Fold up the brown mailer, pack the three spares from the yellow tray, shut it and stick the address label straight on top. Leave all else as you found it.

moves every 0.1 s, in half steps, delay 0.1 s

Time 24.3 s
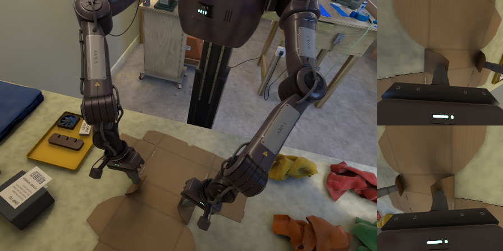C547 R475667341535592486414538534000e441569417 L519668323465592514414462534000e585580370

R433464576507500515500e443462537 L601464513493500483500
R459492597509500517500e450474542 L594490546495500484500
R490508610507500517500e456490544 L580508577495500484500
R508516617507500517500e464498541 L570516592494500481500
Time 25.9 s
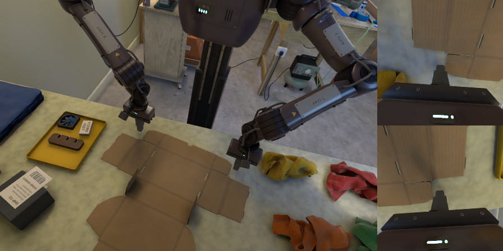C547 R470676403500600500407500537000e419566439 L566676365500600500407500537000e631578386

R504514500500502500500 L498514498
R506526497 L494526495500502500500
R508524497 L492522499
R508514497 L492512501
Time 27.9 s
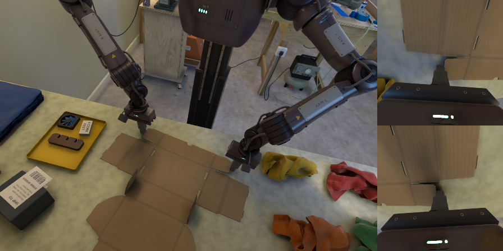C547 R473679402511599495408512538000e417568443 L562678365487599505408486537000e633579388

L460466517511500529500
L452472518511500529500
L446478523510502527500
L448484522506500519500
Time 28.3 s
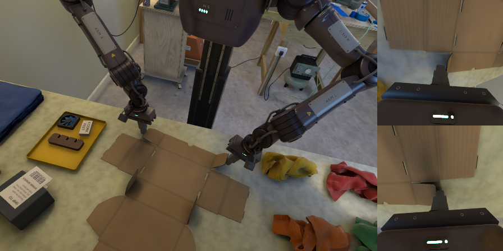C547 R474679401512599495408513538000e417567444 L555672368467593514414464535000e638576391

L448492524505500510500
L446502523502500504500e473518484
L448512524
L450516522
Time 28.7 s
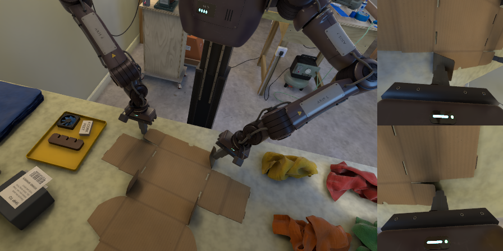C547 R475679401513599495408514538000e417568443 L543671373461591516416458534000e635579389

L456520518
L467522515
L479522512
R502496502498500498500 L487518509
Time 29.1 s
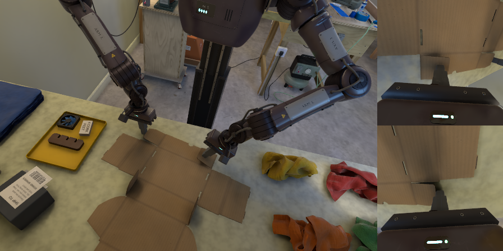C547 R474679401513599495408514538000e417568443 L535676376461591516416458534000e628585387

R512484499495500488500 L492516505
R523472494490500475500 L496512504
R533468489489500471500 L496510504
R543470486488498473500 L496512504
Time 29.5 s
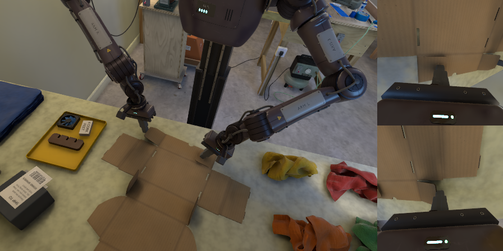C547 R476675400524597490411526537000e415566448 L534678377461591516416458535000e626587387

R552476480490498475500e497500506
R552486480494498481500
R552494480497500490500
R554502481498500496500
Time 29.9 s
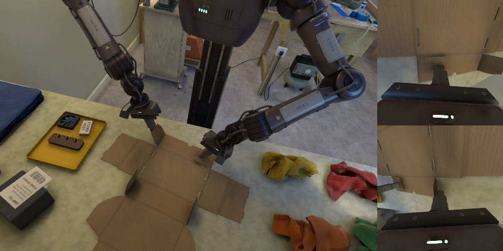C547 R487670396538591484416541534000e414566451 L533678377461590516416457535000e626587387

R554512481
R552518480
R544522484e529520462
R535520489e527516468
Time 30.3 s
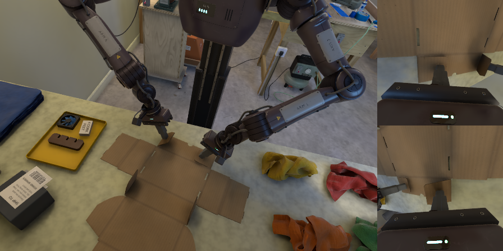C547 R498673391539591484416542534000e419571443 L533678377460590516416457535000e626587387

R523520494
R514518495
R508512497
R504508498
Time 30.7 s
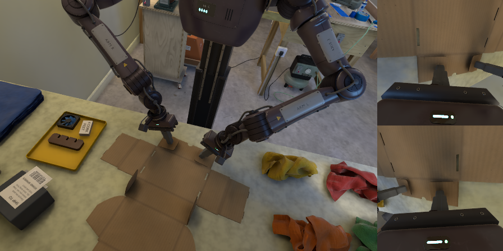C547 R503678390539591484416542534000e423575438 L533678377460590516417457535000e626587387

R502506500
R500508500
R502508500
R502508500
R502510500
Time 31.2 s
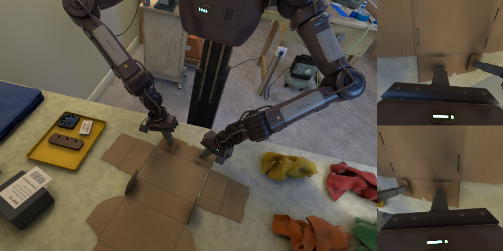C547 R503678389539591484416542534000e424575438 L533678377460590516416457535000e626587387

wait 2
R496482504 L512484499
R485452509502502502500 L523456494500502498500
R463430515503502508500e468452517 L542430484497502494500
R440424525505500512500e464440525 L560422477493500487500
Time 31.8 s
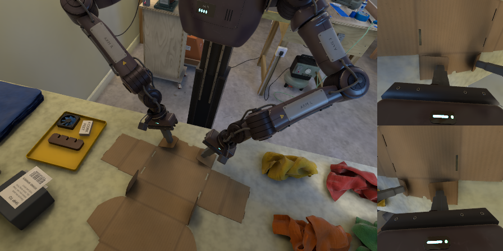C547 R501674390538591484416542535000e422573440 L535674376461591517416458535000e628585387

R418440525505500514500e465446535 L576438460493500485500
R402464516505500514540e471456538 L579464443495500484540
R394490495507500515500e482470525 L571490424495500484500
R392508476509500517500e494478503 L558508411493500483500
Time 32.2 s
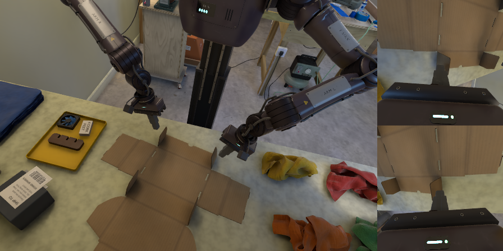C547 R485661394529595487412532536000e414562447 L550661367471595512412468537000e635575387

R397518467509500517500 L551518404493500483500
R399520461506500519500 L547520402494500481500
R403526463506500519500 L546526408492500481500
R410534468505500516500 L543534417491500483500
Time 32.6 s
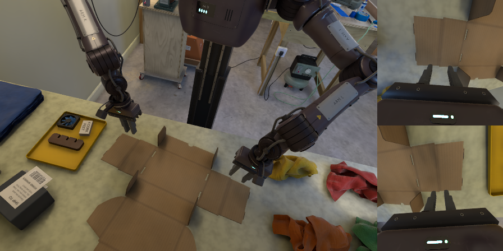C547 R461664387517598493409518538027e414559447 L562664345483598508409481538040e630574382

R439548483503500510500 L529546446495500490500
R472554496e518520475 L514552477e469514487
R492534503 L506536497
R500510502
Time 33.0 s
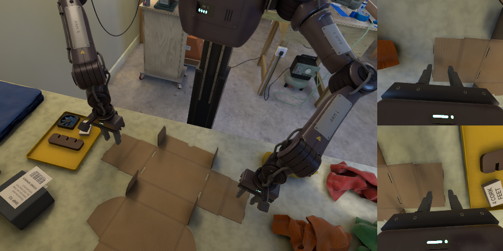C547 R447674383509599496408510539040e417561442 L568674332491599505408490538040e622576379

hold
hold
hold
hold
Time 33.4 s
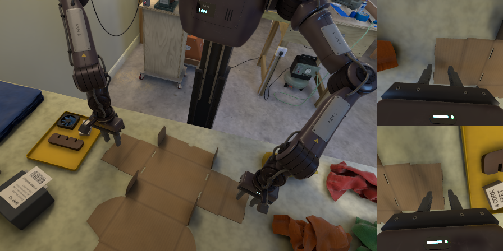C547 R447676383509599496408510538040e417562441 L568675332491600504408490538040e622577379

hold
R500500500
hold
hold
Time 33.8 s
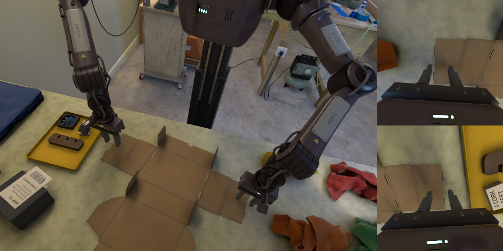C547 R447676383509599496408510538040e417562441 L568676332491600504408490538040e622577379

hold
R504512496 L500514502
R507526493500498500500 L500528502
R508522495 L496524504
R508512499 L492512505
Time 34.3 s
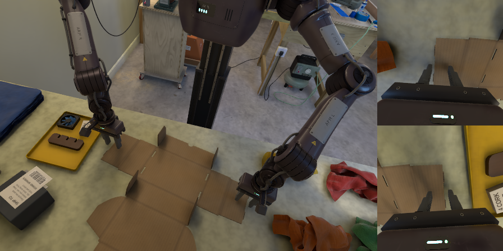C547 R448679382509599496408510538040e419564439 L568679332491600504408490538040e621578379

R512504499 L487504509
R514500497 L485500511
R514496497 L487496509
R510486497 L489488507
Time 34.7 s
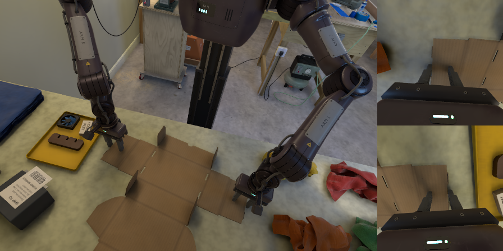C547 R450680381509600496408509538041e420565438 L566680333491600503408491538041e620579378

R514468495 L485470507
R521454494 L479454510
R531448491 L469446515
R533454489 L467454515502500504500
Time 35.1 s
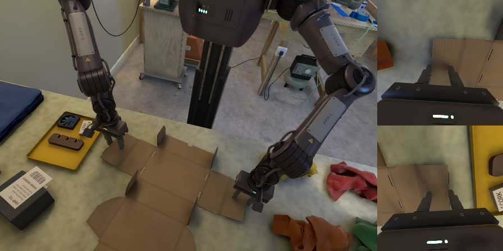C547 R451675380507600497408508538042e419563438 L565675333492600503408492538043e621577378

R508486499497500492500 L492488503503500508500
R479524510495498488500e488506521 L521524492505500512500
R475546512493498485500e490516521 L525546490507500515500
R485546507493500483500 L512546497507500517500
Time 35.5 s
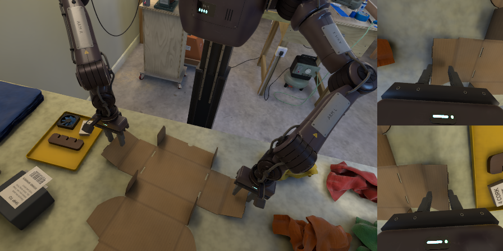C547 R451672380511599495408512538040e418561440 L565672333489599505408488537040e622577379

R504518502492502477500 L495516506508500523500
R518480498487500471490 L483480511509500531490
R525458494485500467500 L477460512511500535500
R531454491485500463473 L471456515513502535473
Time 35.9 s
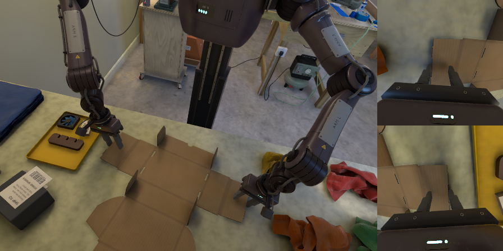C547 R450676380527596489412529537042e415564447 L566676333473596511411471536042e624578381

R535466487485498461500 L465466515515502537500
R541482486485498463500 L460484517515502537500
R531508489490498477500 L469510513510502525500
R516518495 L483518507
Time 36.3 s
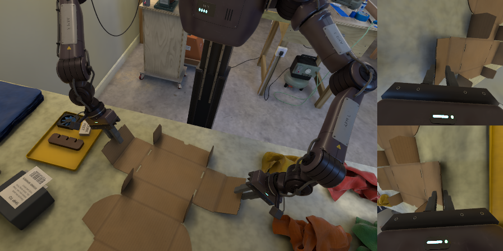C547 R455669379550584479422554532016e412565454 L561669335450584521422446532019e626579382

R512516501 L489514509e487502493
L493504507
hold
R506502503502500498484 L495500506500500500484
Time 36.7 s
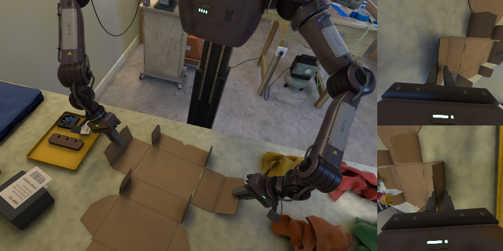C547 R456671378553582478424557531016e413567454 L560672336447582522424443531016e624579381

hold
R508502503500500500500
hold
hold
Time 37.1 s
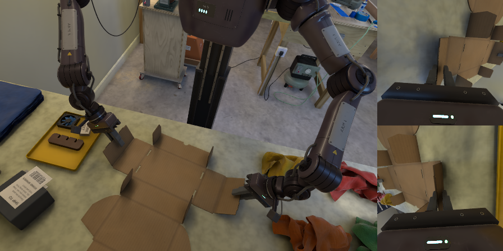C547 R456672378552582478424557531002e413567454 L560672336447582521424443531010e624580381

hold
hold
hold
R506480499505500512500 L497486506495500486500
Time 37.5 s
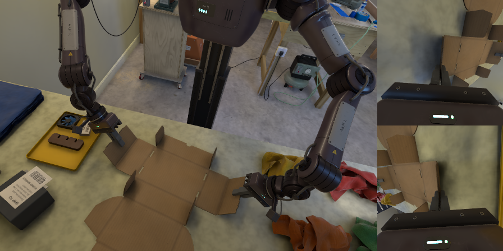C547 R457672378553582478424557531002e413567454 L559671336446581522425442531002e624580381

R512460497510500525500e500464474 L489466507490500471500
R525444492513498533500e508456457 L479446512487500465500
R535436489515498537500 L468436517485500461500
R550434482517498540500 L450434522486502459500
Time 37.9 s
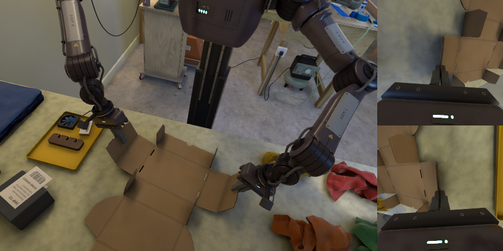C547 R460663377535593485414538535002e413561449 L556663337465593514414462535002e627576381

R560440477515500539500 L438440525485502461500e434472450
R567452474513498533500 L433454526487500467500e424462447
R566464476512498527500 L435464526490500473500e416462450
R560478481508500519500 L444476525494502481500e421468461
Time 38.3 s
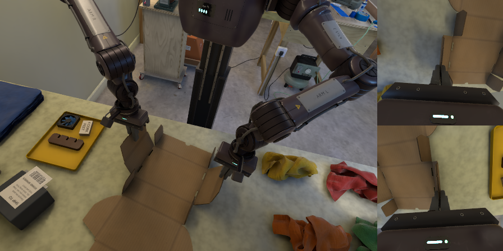C547 R472652371508600497408509538002e423554430 L543652342492600503408491537002e616570373

R548486484503498512500 L456486520495500488500e438476474
R527492492 L475494514e463488487
L489498507e482496494
L498500504502500500500
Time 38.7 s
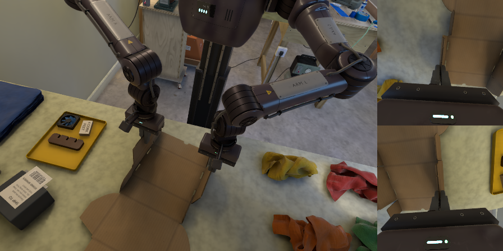C547 R480650368499600500408499538002e434553419 L536650345500600499407500538002e604565367

R502498502500500498500
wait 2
L500498502500500500500
hold
R502498502
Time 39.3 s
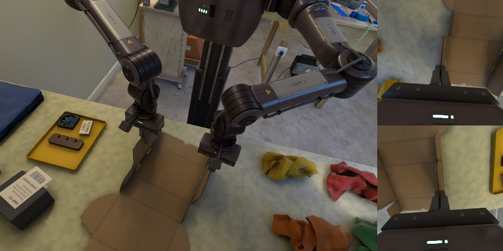C547 R480650368500600500408500538002e434553419 L536650345500600499408500538002e604564367

hold
L500498502500500500500
hold
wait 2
R500498502500498500540 L500498504500500500540
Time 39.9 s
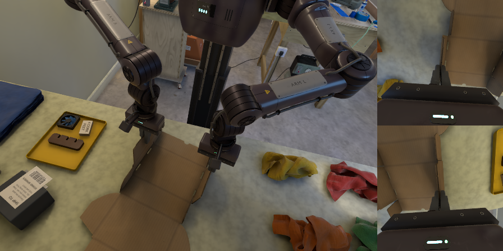C547 R480650368500600500408500538002e434553419 L536650345501600499408501538002e603564367

R500498502500500500540 L500500504500500502540
R493498505498500500540 L502500502502500502540e500490498
R475498514498500498540 L525500494502500502540e512472497
R454494520500500498534 L544494484500500502531e528462500
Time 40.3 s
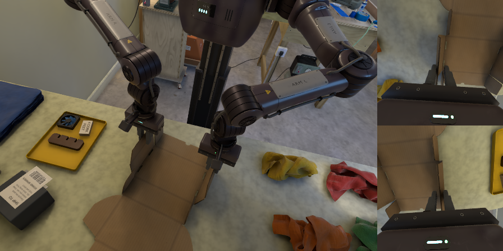C547 R479650369500600499408500538023e434553419 L537650345500600500408500538026e604563367

R456470520 L541470486e526452500
R472448518500496500540 L523448494500502500540e516444499
R498460524500478500540 L481458510498520504540e489448493
R519484534500460502530 L442482525495540508536e467468489
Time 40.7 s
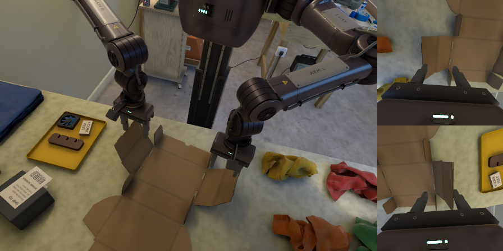C547 R472643372500600499406501535071e427549425 L543643342499600500409499541071e610553367

R531496539500448502500 L415494533495554512500e453490486
R534498543502440500500 L402498538495560514500e449504487
R536498543500438500500 L400496539493560513500
R536500545500438500500 L402498540493560513500
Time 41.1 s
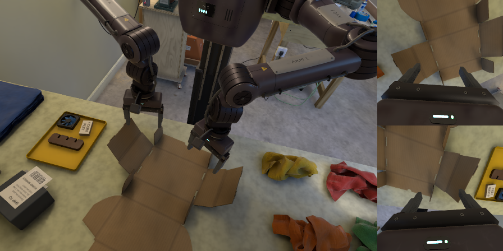C547 R479642381500600500400500494094e427546426 L524642350489599498433494574100e602549365

R533506541500438500500 L411512534495562516500
R527514536500438500500 L423532529495562516500
R519526530500440500500e509502491 L440560521493560515500
R514536525500440500500e511504489 L451582514493560515500
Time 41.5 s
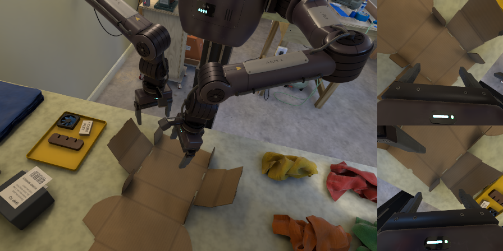C547 R486644389500600499414500449094e428546425 L505647357478598502476493597100e591552364

R510546521500438500500e509512489 L457592510495560514500
R504550520500440500500 L459594510495560514500
R500548518500444500500 L461586511493556513500
R501542514500452500500 L467574509493548513500
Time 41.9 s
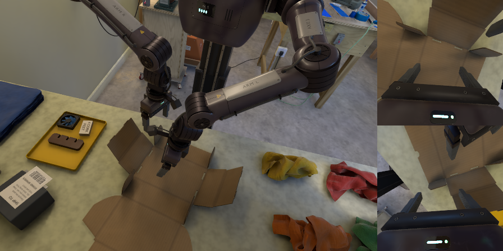C547 R487655393500600500446500416094e429548423 L495667359471595510522496598100e581561365

R501524508500472500500 L483542507495528508500
R502506504
hold
L504498500
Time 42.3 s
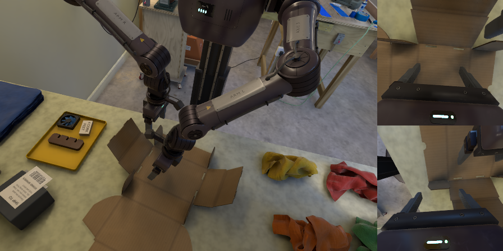C547 R487659395500600500462500408094e430551422 L492675360469594513539500592100e574566367

hold
hold
L502500502
L504500502
hold
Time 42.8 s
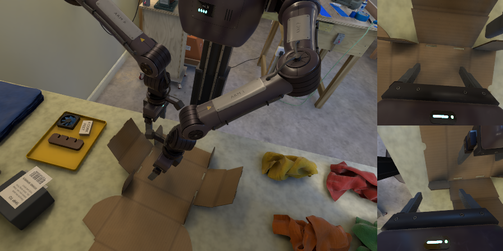C547 R487659394500600500461500408094e430551422 L492675360468594513538500592100e574566367

hold
hold
R510522501 L510512499
R516546499 L518524496
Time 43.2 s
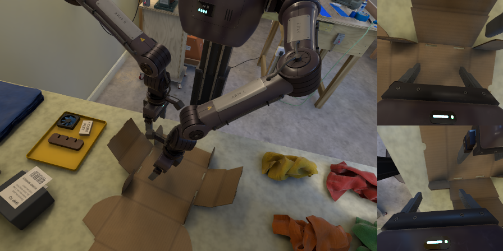C547 R487659394500600500461500408094e430551422 L492675360468594513538500592100e575566367

R512560501e523532484 L514526497
R504560498 L506520501
R497542492 L500516502
R491518485 L502520502
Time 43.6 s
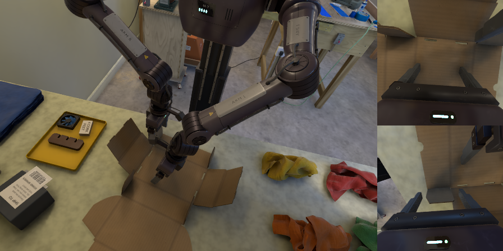C547 R489672394500600500461500408094e435557419 L494679359468594513538500592100e575569368

R490496479
R490484477
R488472473
R487466467
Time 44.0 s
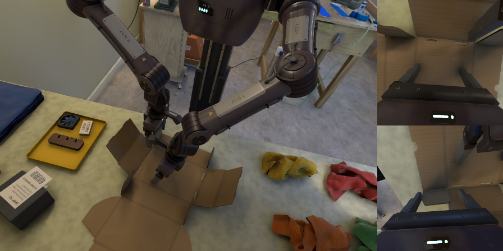C547 R487671390500600500461500408095e435558419 L494679359468594513538500593100e574569368

R483464460
R482468454
R479474446
R477482440496500502500
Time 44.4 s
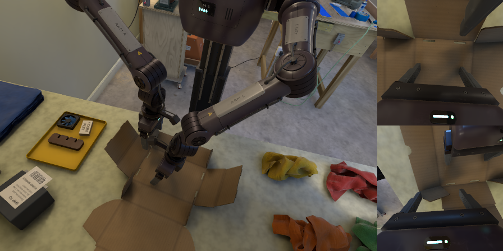C547 R484664383501600502462502408096e435554419 L494679358468594513537500593098e574569368

R479494440e517490485
R479504444
R480514452
R483522462
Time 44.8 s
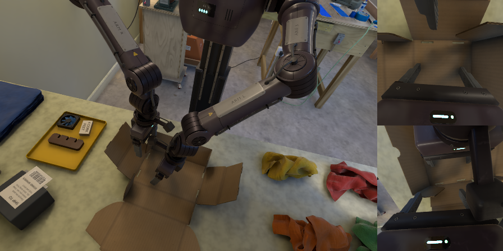C547 R480661371501600503462503408095e437551416 L494679358468594513537500593098e574570368

R488524477
R491524489
R494522499
L507518509500502498460
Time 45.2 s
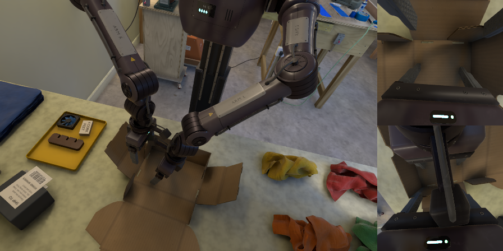C547 R478662366501600502461502408093e440552414 L494679358468594513537500593098e574570368

R495520508 L507500507500502498460e498492500
L507476507498502498460
L502442502498500500460
L500416504500500500460
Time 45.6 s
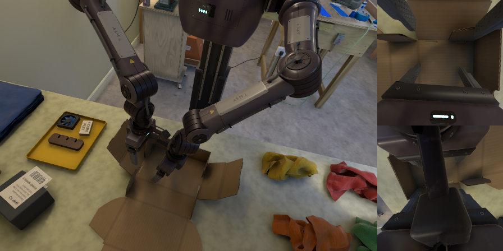C547 R478663366501600501461502408093e440552415 L495676359468594513538500592089e576567367

L507410511498500496460
L514420523497500492465e513446491
L526448546495500484500e499458494
L538478566492502477500e490476499
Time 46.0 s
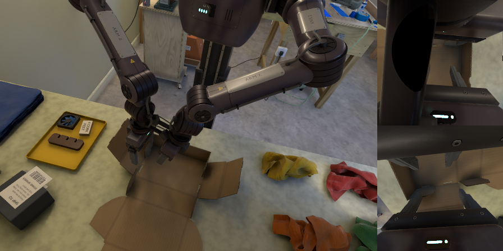C547 R478663366501600501462501408093e440552415 L497658362472595511538500593043e581556364

L542500576494502481500e494492499
L536510575497500490500e500500500
L524512548
hold
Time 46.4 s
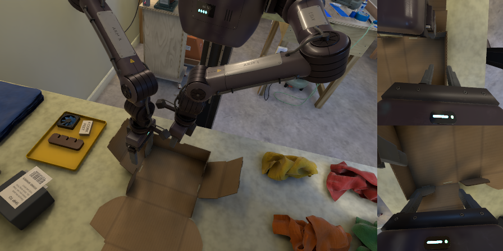C547 R478663366501600501462501408094e439552415 L505658378483598507538500592032e581553364

hold
hold
hold
hold
L480504524505488514500
